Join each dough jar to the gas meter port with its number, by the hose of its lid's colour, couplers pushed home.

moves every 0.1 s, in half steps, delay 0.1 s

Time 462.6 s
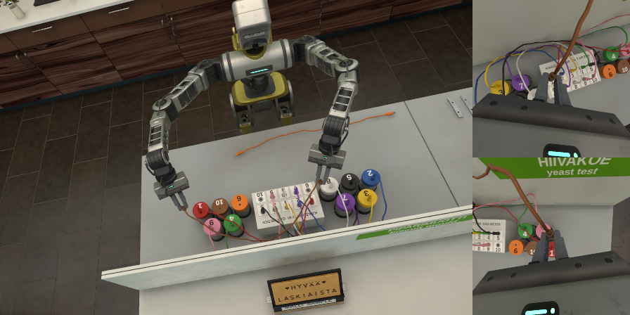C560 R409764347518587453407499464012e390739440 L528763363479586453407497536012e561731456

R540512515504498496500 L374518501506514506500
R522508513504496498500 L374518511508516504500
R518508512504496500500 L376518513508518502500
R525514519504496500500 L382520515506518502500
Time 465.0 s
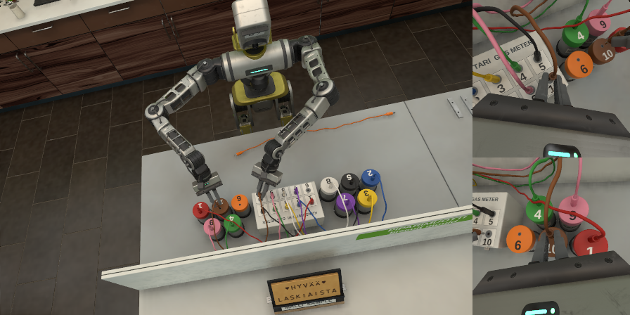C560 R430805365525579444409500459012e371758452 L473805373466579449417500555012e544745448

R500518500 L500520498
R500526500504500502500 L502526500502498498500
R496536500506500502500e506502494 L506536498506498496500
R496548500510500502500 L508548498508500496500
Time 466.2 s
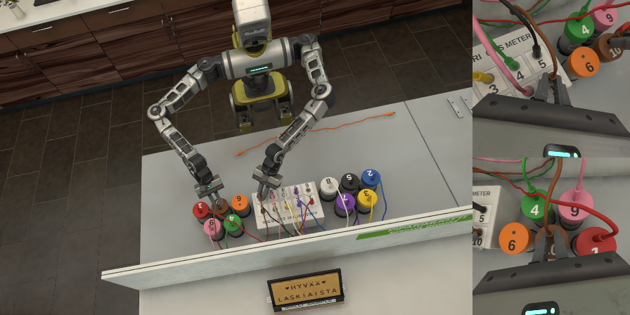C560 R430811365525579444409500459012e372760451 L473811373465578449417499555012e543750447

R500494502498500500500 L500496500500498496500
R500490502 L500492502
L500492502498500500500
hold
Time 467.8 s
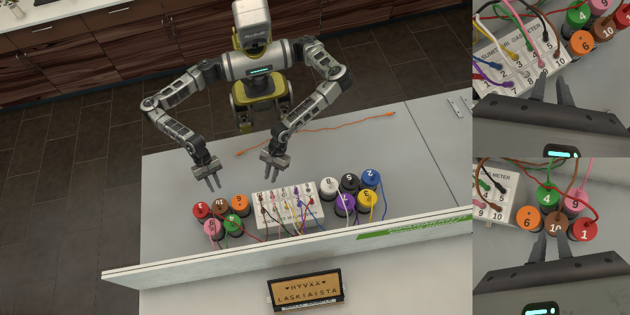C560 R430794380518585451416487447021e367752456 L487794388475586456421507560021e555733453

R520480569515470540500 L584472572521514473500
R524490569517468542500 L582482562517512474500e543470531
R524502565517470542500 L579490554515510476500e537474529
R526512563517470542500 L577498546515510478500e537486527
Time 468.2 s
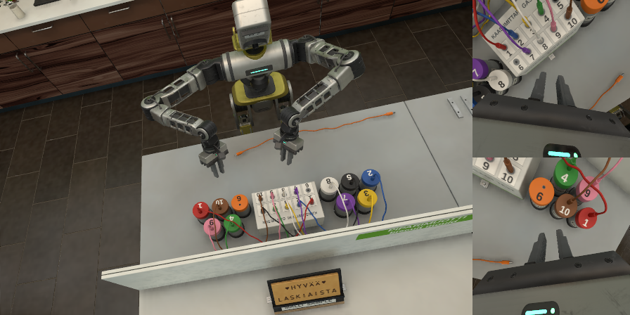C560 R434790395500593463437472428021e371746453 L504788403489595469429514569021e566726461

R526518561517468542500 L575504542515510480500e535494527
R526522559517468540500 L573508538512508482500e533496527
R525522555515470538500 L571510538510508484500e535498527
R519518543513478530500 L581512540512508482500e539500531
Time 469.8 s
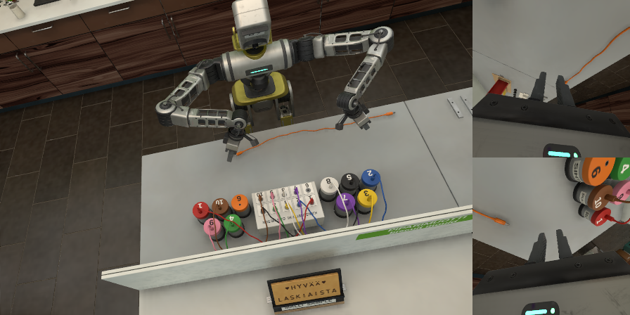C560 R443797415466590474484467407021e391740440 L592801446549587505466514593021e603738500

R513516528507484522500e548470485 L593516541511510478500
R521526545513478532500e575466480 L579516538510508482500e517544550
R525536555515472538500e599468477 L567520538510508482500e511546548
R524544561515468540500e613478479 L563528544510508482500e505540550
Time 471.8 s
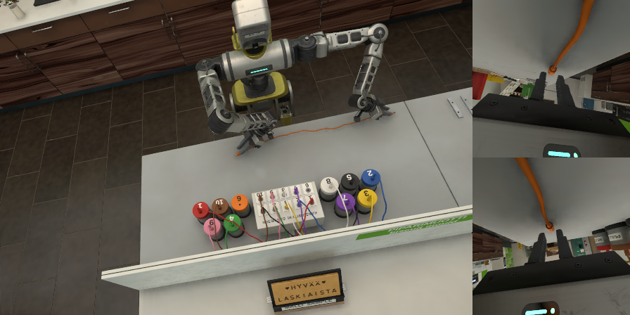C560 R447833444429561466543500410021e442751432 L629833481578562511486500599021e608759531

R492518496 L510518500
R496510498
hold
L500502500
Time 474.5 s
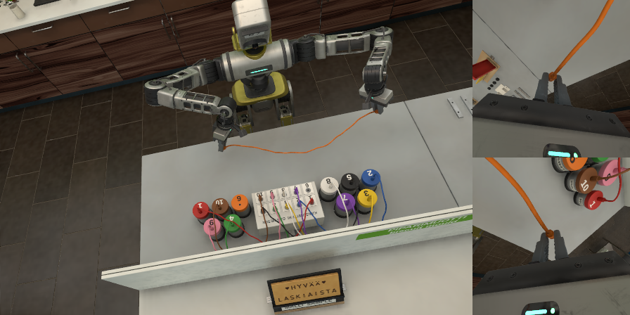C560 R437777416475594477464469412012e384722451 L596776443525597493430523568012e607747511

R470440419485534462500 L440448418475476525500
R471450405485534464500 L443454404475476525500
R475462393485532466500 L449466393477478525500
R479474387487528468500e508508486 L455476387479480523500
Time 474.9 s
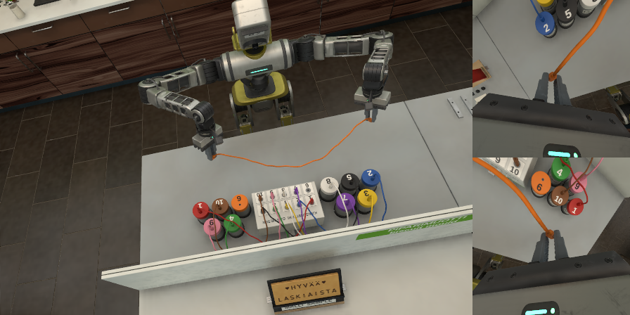C560 R431765397496596471435475429012e377725456 L583765425509597479415519550012e604742499

R483484389489522474500e519506479 L459486381481482519500
R487492396489518478500e525508473 L463492379482484517500
R489498402490516482500 L467496377482486515500
R491498406490516482500 L469496377482486515500
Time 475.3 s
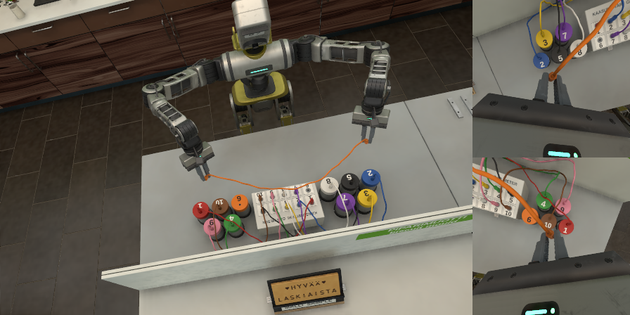C560 R427761373509593463420485442012e380727452 L574761399498594466407510536012e596738483

R491498404490516482500 L467496379484484516500
R493498402491516480500 L463496381484486516500e424492430
R505502408495516480500 L449502393486488516500
R522508421499514480500 L432506410492492514500
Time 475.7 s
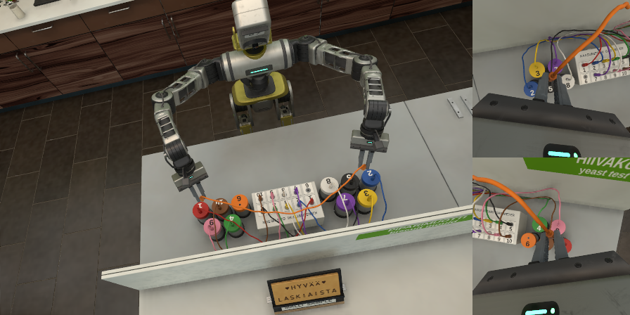C560 R425761353518588457411495454012e390730443 L566761372490589455403501525012e581737466

R547518461504506486500 L411518448500500512500
R568528504510498492500 L392526487508508510500
R579528538514492496500e506500498 L385530521512512506500
R579532554514490498500e490496504 L389532537514514504500
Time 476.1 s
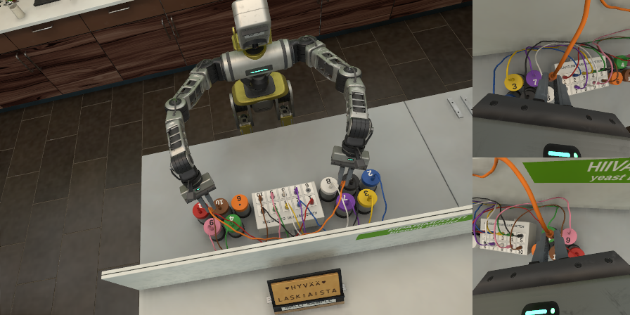C560 R435765347525589461410506457012e403734436 L545765364481588457404492526012e565738456

R562540556504490498500e460502515 L411542542504514504500e526518507
R549550553494492498500 L435550540494510502500
R537558553486494498500 L453558543486506500500
R523568551476498495500 L467568543474504497500
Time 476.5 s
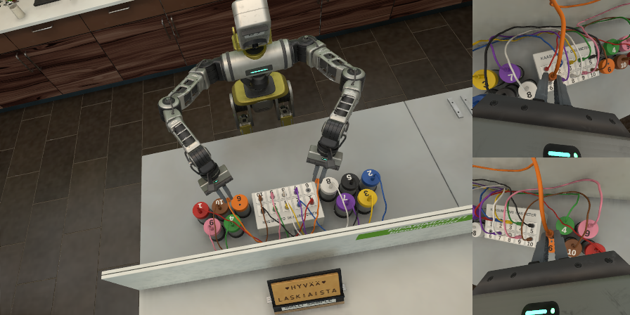C560 R448774359528588463413507451012e396734439 L527774372477588459406491533012e569742457

R513578548468498495500 L479578541468502495500
R509590538476498495500 L485590534476502497500
R507600520488498498500e480534505 L489600520488502500500
R504590506e498524496 L496592506496500500500
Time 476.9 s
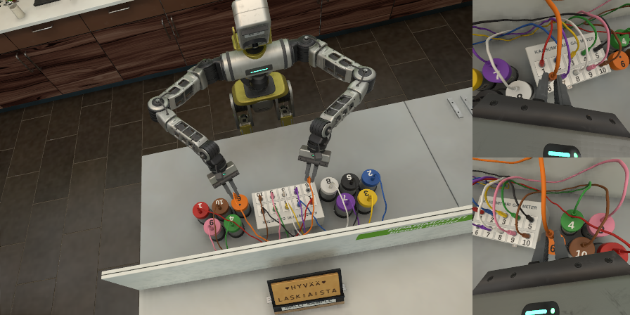C560 R450793368531579447413501450012e381740445 L522792380478580444407500536012e582752464

R500566502498500500500 L500568502498500500500
R500536502 L500536502
hold
R500502500
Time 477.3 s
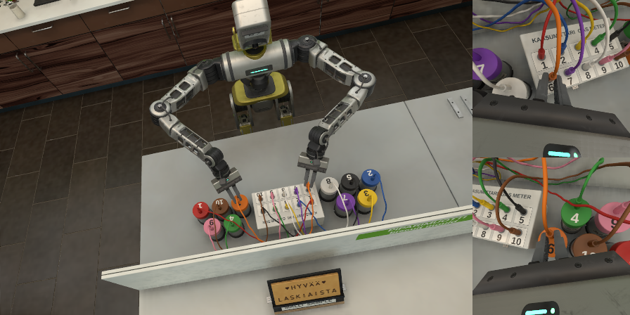C560 R451805368531578446414500450012e381745445 L522805380478579442407500536012e583759465

hold
hold
hold
hold
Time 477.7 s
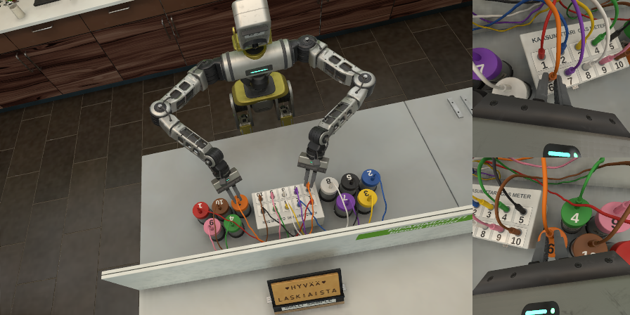C560 R451805368531578446414500450012e381745445 L522805380478579442407500536012e583759465

hold
hold
R500504500 L502506498
R500510498 L502510496
R502512498 L502512496
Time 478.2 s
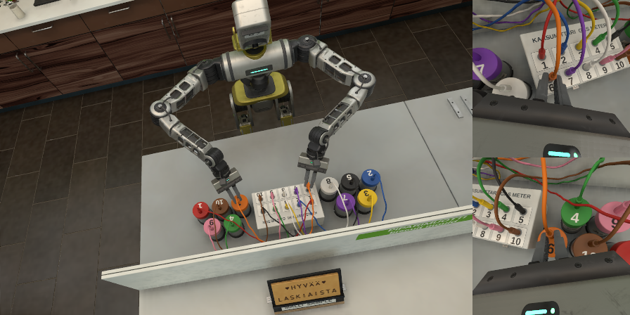C560 R451806368531578446413500450012e381745445 L523805380478579442407500536012e583759465

R500510500 L500510498
R500512502502500500500 L500512500e498496498
R498516500 L502516500502500500500e498496498
R498526498504500502500 L504524500504500498500e496508498
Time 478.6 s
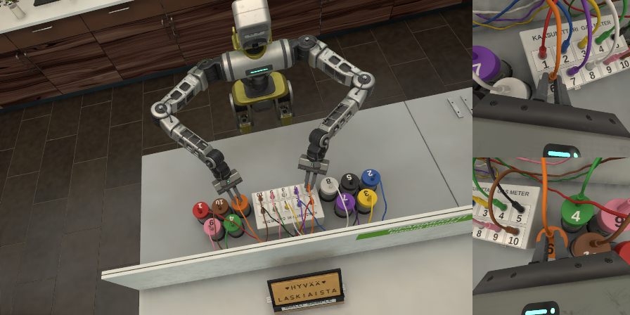C560 R451808368531579447413500450012e382746444 L523808380478579442407500536012e583760465

R496536498506500504500 L506538500506498498500e494512496
R494548500508500504500 L508548498510498498500e490518494
R492558498510502504500 L510556498512498496500e490518494
R490566498514502506500 L510566498512498494500
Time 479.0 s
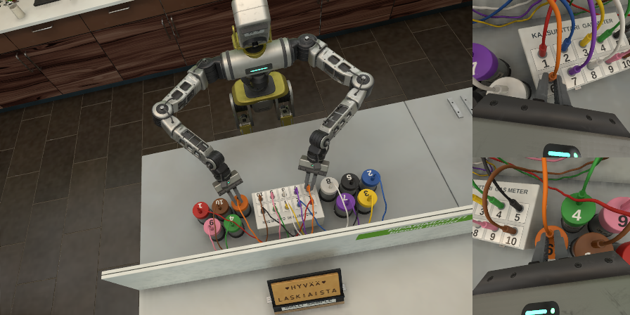C560 R451810368532579447414501449012e383747443 L523810380477579443407499536012e582761465

R490572498 L512568498514498494500
R490572498 L512568498
R490562498 L512564498
R492546500510502506500 L508548498512498494500
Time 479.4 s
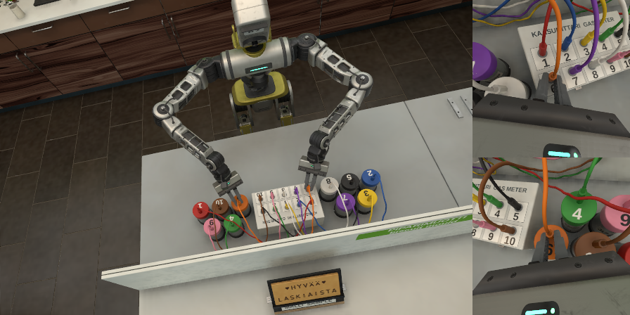C560 R451811368532579447414501449012e383748443 L523811380477579443407499536012e582762464

R496526500506500504500 L506528500506498496500
R498508500502500502500 L504510500502500496500
R500494502498500502500 L500496502500500498500
R500490502 L500494500
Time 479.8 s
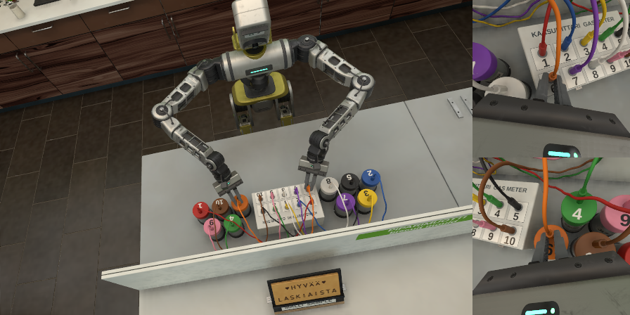C560 R451811368532578447414501449012e382748444 L523811380478579443407500536012e583761465

hold
L500492502498500500500
hold
hold
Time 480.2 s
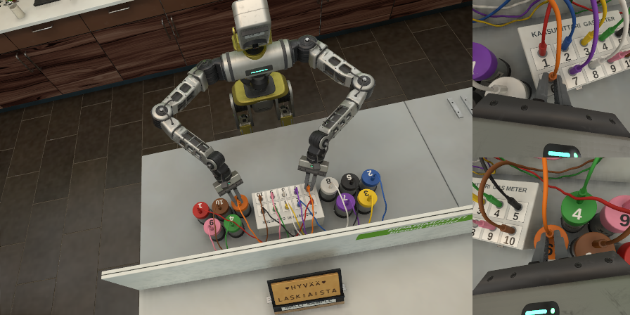C560 R451811368531579447414500449012e382748444 L523811380478579443407500536012e583761465

R500490502498500498518 L500494502498500500518
hold
R500498502500500500500 L500494502
hold
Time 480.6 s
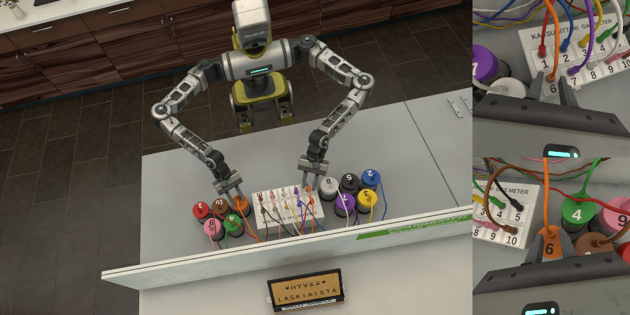C560 R451810369532578446414500449030e381748444 L522809380478578442407500536030e583761465

R500500500 L502502502
R494484510 L504486510
R489464522 L507464522
R485446538e469474529 L509446538
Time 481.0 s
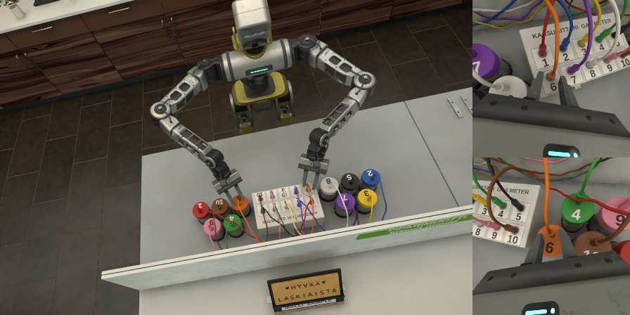C560 R450808370532578446414500449030e381747445 L523807381478578442407500536030e584760466

R483432552e463468539 L509434554
R484430568e459474545 L504432570e533462535
R484436578e455484551 L504434580
R478442585e454488557 L512442586
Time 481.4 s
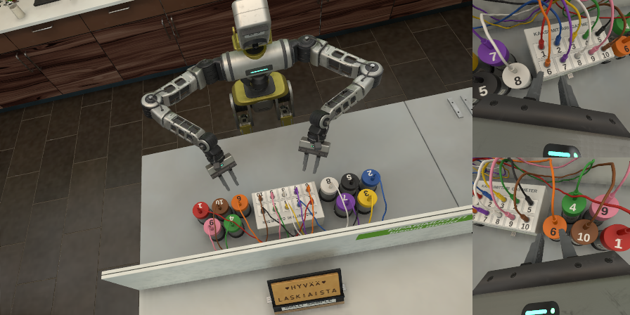C560 R447793382532578446414500449030e373742453 L524793394478578442407501536030e590754472

R470452589 L524452591
R461462591 L533462593
R457468591 L542470591
R456476585 L546476585
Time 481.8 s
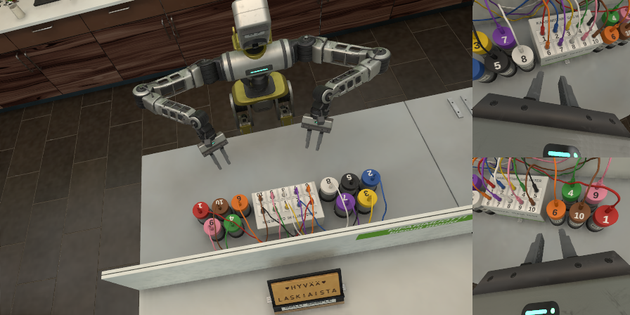C560 R439783401532578446414500449030e361742467 L530783414478578441407501536030e599749485

R460482575 L544482577
R473490551 L536488561
R483496528 L525494543
R492500510 L513498520
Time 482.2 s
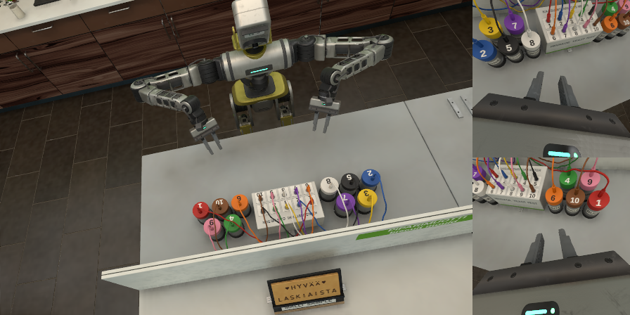C560 R432779415532578446414500449030e354749481 L538779430478578441407501536030e606750503

L504500506
hold
hold
hold
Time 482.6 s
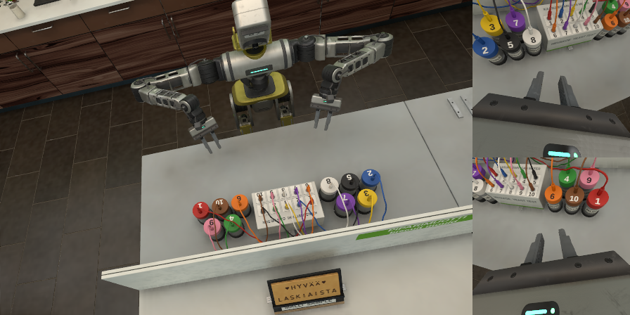C560 R431779416532578446414500449030e353750482 L539779431478578442407501536030e607750507

hold
hold
hold
hold
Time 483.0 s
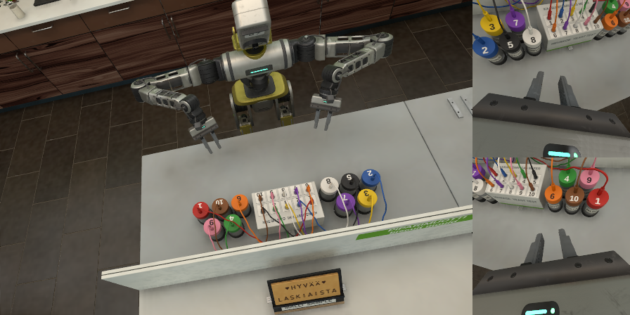C560 R431779416532578446414500449030e353750482 L539779431478578442407501536030e607750507

hold
hold
hold
hold
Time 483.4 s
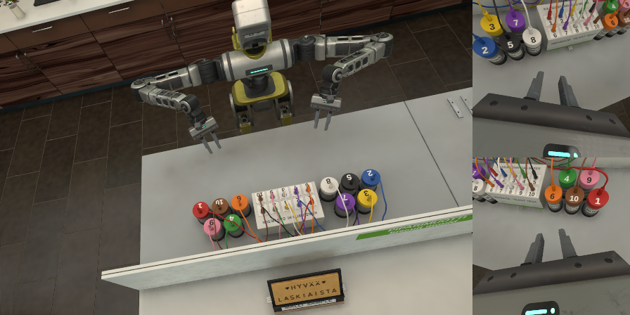C560 R431779416532578446414500449030e353750482 L539779431478578442407501536030e607750507

done
